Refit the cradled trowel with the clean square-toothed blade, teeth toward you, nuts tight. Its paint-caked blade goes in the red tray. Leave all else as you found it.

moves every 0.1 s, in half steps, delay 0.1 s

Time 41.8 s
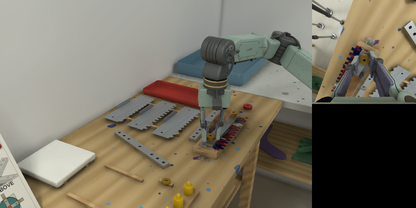C526 R538624456500600500400500497025e602578518

R500500500500390500500e497508500
R498500499500388500500e500498500
R500500500500390500500e500500500
R500500500500392500500e503494500
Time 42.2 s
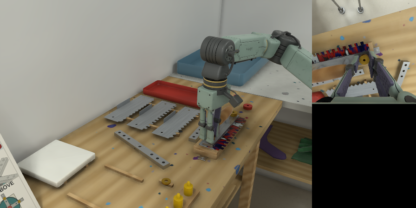C526 R537624456500600500435500424025e602577518

R498498499500392500500e500498500
R500498500500390500500e497506500
R500496500500390500500e501494498
R500494500500398500500
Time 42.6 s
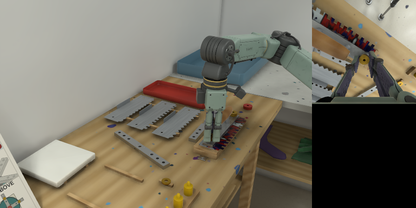C526 R537623456500600500511500401025e602578518

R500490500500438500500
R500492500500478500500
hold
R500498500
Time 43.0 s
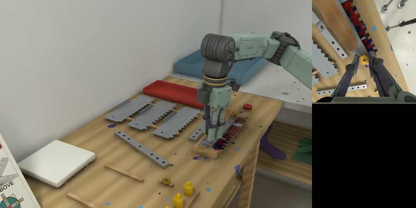C526 R537622456500600500548500412025e601578518

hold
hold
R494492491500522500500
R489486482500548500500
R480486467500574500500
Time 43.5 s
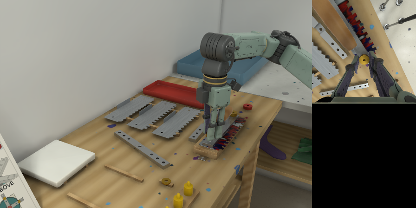C526 R537621455500600500537500407025e601577518

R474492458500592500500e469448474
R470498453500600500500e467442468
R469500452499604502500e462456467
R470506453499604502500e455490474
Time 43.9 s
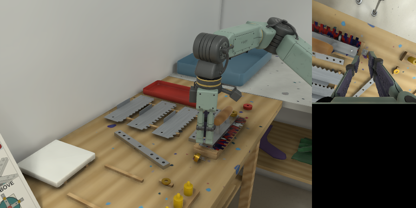C526 R531619446501600501469501405021e594566512

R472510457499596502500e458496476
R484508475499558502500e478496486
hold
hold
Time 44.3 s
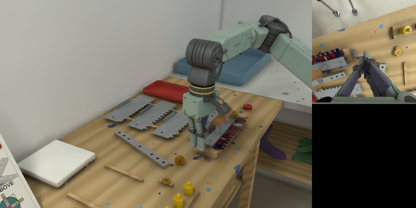C526 R526621439500600500424500435000e586563506

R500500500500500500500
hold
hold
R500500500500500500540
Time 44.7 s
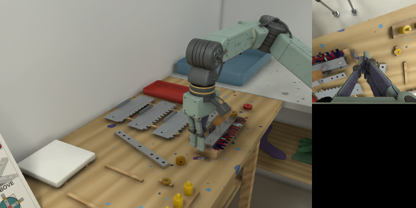C526 R526621439500600500424500435000e586563507

R500500500500500500540
R500500500500500500540
R500500500500500500540
R500500500500500500540
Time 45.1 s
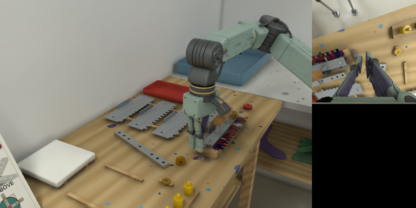C526 R526621439500600500424500435013e586563507

R500500500500500500540
R500500500500500500534
hold
hold
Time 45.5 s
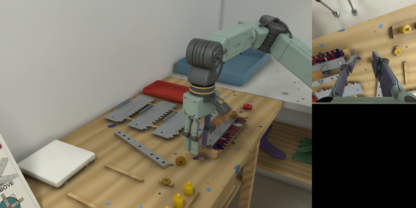C526 R526621439500600500424500435049e586563507

hold
hold
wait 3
R488502499500520500475
R477506498500542500500e482510494
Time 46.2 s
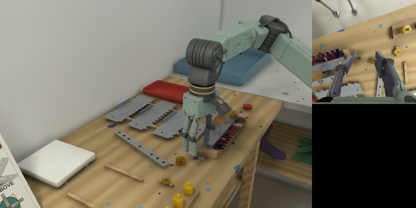C526 R526621439500600500424500435060e586563507

R465510496500564500500e472520491
R458512496500578500500
R461514496500572500500
R471518496500554500500
